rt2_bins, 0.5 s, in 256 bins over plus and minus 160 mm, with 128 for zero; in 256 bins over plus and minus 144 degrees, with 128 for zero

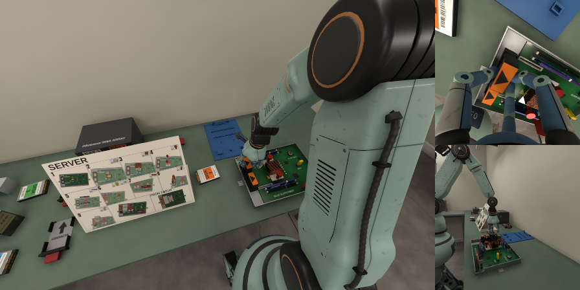R 366 -48 74, 3 3 -100, -4 -100 -3, 15, tips 0 -25 146, 7 9 143, -5 9 142. Base. Camera 43 190 695, 59 -17 -79, -27 -96 0

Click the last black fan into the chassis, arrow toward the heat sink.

0 128 128 119 128 128 128 228 128 128 128 128 128 128 128 128 128 128 128 128
